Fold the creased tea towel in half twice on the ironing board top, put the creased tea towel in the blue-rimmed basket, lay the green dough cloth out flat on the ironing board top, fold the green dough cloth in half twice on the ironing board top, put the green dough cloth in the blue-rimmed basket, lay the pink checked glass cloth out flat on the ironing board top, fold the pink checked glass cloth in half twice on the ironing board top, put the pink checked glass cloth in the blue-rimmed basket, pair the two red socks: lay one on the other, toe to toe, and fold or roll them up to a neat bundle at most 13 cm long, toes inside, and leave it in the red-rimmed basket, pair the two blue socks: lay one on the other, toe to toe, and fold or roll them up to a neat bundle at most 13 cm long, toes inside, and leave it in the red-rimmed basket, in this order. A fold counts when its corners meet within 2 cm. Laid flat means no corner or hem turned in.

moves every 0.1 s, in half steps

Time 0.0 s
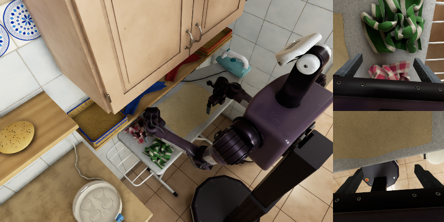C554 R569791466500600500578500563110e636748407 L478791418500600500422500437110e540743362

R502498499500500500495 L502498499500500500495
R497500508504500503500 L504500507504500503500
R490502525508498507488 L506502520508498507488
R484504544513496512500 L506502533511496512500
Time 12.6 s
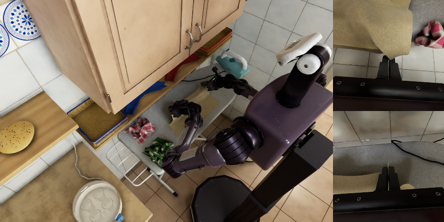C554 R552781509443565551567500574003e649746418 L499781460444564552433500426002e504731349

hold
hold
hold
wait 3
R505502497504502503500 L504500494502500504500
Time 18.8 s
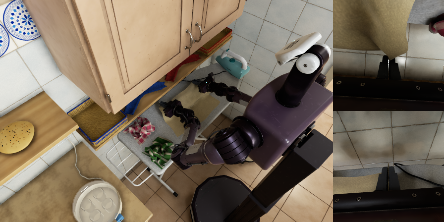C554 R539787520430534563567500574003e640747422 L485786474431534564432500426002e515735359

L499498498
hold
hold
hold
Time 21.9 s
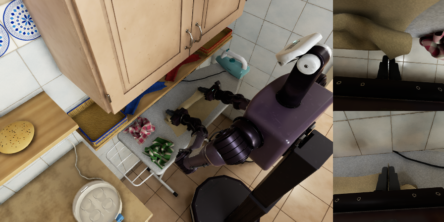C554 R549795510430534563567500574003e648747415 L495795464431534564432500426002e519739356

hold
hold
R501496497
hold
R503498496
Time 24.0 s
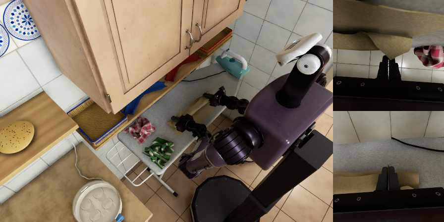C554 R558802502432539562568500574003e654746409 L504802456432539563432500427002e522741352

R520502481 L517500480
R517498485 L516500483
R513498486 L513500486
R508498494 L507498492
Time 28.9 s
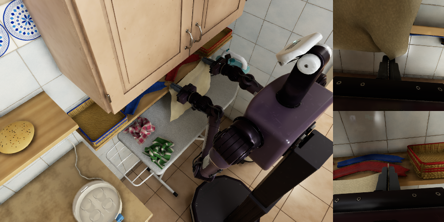C554 R550737518427509567568500574003e654745419 L502737467427509567432500426002e538746349

hold
hold
hold
hold
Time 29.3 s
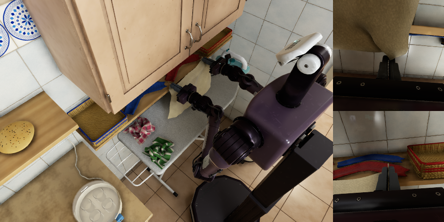C554 R550737518427509567568500574003e655745419 L502737467427509567432500426002e538746349

hold
hold
hold
hold
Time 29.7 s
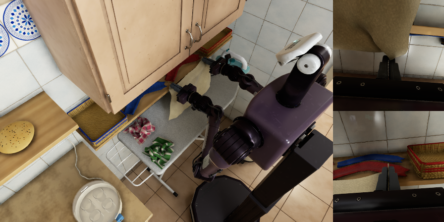C554 R550737518427509567568500574003e655745419 L502737467427509567432500426002e538746349

hold
hold
hold
hold
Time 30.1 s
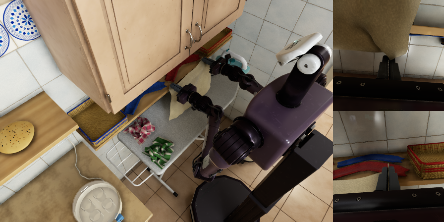C554 R550737518427509567568500574003e655745419 L502737467427509567432500426002e538746349

hold
hold
hold
hold
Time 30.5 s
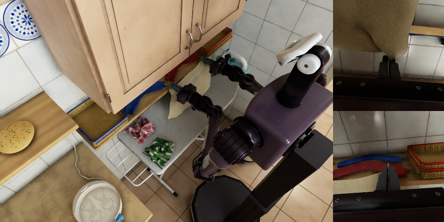C554 R550737518427509567568500574003e655745419 L502737467427509567432500426002e538746349

hold
hold
hold
hold
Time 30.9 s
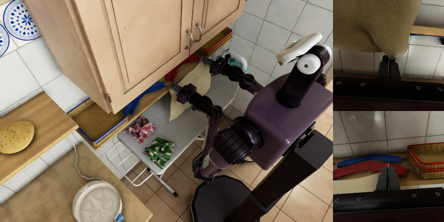C554 R550737518427509567568500574003e655745419 L502737467427509567432500426002e538746349

hold
hold
hold
hold
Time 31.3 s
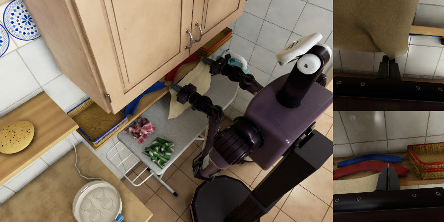C554 R550737518427509567568500574003e655745419 L502737467427509567432500426002e538746349

hold
hold
hold
hold
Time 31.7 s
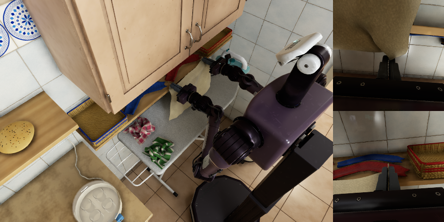C554 R550737518427509567568500574003e655745419 L502737467427509567432500426002e538746349

hold
R502504495 L502504495
R504510494 L504510491
R507516492 L508518489
R510520488 L510522488
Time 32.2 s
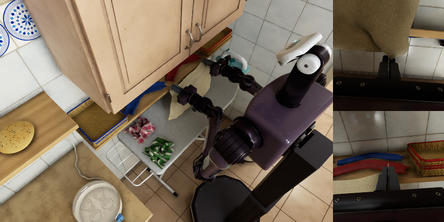C554 R550740518427509567568500574003e655745417 L503739466427509567432500426002e538746348

R512522487 L511524486
R513524486499500498500 L512524485499500498500
R515524486498500496500 L514524484496500497500
R519524484495500496500 L516522483495500496500
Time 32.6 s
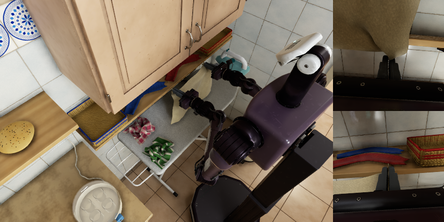C554 R553745515427510567567500574003e658745414 L506745464427510567432500426002e540747345

R518522482 L517522480495500496500
R518522482496502497500 L519522479495500496500e501500488
R520520481495502496500 L519522479496500497500
R520520481497500495500 L517524480496500497500
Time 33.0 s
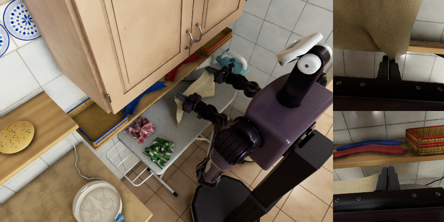C554 R558750511427515567568501574003e662744410 L510750460427514567432500426002e542747342

R518524482497500495500 L517524480495500496500
R518522482495500496500 L518522482495500496500
R518522482 L518524482495500496500
R516522483498500496500 L517524480
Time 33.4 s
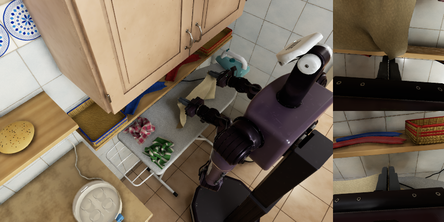C554 R562756508427519566567500574003e666742407 L514756456428519566432500426002e544747339

R516524483497500495500 L515524481498500496500
R516522483497500495500 L515524481495500496500
R518524482496502497500 L516522483495500496500
R518524482496502497500 L518524482496502497500
